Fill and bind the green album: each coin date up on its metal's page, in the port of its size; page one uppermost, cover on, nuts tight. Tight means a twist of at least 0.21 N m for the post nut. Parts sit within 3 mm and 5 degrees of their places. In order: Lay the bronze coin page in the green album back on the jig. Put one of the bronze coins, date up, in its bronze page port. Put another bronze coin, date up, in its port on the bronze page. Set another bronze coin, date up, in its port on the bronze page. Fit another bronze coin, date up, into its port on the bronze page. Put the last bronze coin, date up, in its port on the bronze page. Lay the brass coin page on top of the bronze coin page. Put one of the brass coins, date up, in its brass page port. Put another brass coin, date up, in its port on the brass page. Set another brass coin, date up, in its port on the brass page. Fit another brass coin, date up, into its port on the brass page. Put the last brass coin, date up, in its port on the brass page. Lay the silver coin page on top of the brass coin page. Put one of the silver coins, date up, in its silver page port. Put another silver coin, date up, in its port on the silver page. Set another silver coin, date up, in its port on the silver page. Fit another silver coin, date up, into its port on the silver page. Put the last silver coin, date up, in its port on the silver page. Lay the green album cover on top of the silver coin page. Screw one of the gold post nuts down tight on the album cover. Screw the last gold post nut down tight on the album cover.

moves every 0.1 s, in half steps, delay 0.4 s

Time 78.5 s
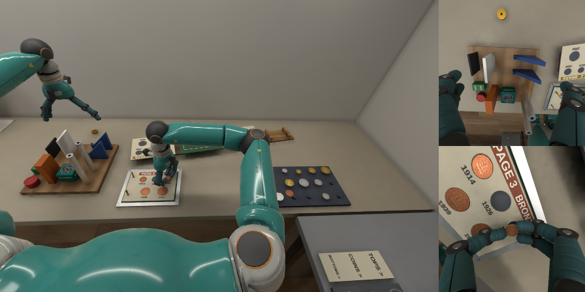C543 R459659369500600500533500594013t500484629i512514630m488514631e533602364 L370615404500600500600500506126t500588637i512413638m488413638e355575333

hold
R500502503
R501506504
R501508504
R501506502
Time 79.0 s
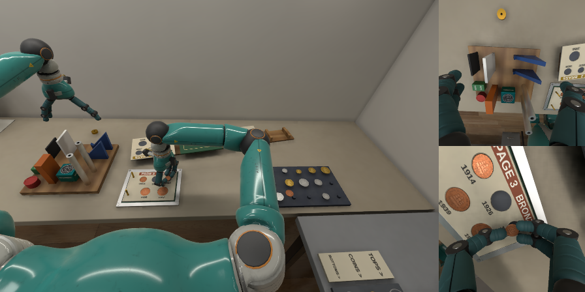C543 R459659369500600500533500594013t500484629i512514630m488514630e533602364 L370615404500600500600500506126t500588637i512413638m488413638e355575333

R501504502
R500504500t500503499i500498500m500497499
Rt500501500i500499500m500499500
R500500500t500499500i500501500m500501500
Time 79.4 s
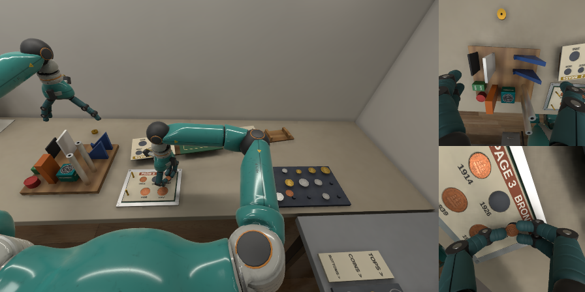C543 R459660370500600500533500594013t500484629i512514630m488514630e533603364 L370615404500600500600500506126t500588637i512413638m488413638e355575333

R500498500t500498500i500502500m500503500
Rt500497500i500503500
Ri500503500m500503500
Rm500502500
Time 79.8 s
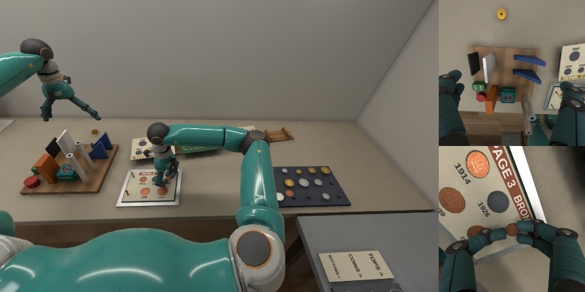C543 R459661370500600500533500594013t500483629i512514631m488514630e533603364 L370615404500600500600500506126t500588637i512413638m488413638e355575333

Ri500502500
hold
R501500504
R502500509
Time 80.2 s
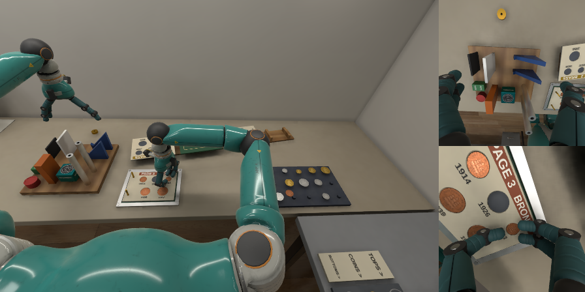C543 R459660370500600500533500594019t500481629i512517631m488517630e533603364 L370615404500600500600500506126t500588637i512413638m488413638e355575333

R504500510
hold
R502500499e500490500
R498500491e500490500
R496498490e500496500
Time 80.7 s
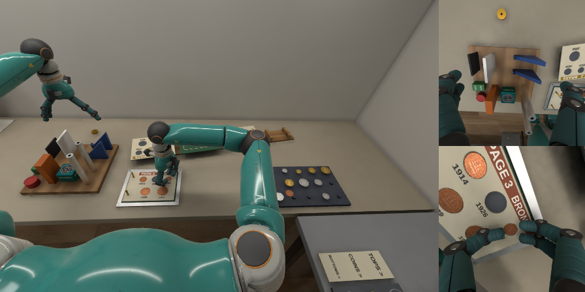C543 R459660371500600500533500594021t500480629i512519631m488518630e533603364 L370615404500600500600500506126t500588637i512413638m488413638e355575333

R495500488
hold
hold
hold
